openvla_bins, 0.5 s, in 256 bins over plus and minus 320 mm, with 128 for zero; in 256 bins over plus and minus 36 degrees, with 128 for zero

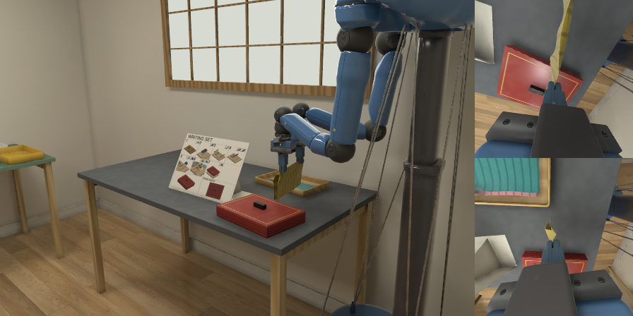R 280 10 1795, 2 97 24, 83 12 -55, 2. L 190 45 1667, 2 97 25, 83 12 -55, 2. Base. Camera 654, -2 -97 -25

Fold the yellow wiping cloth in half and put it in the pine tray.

128 128 128 128 128 128 1 128 128 128 128 128 128 2 128 128 128
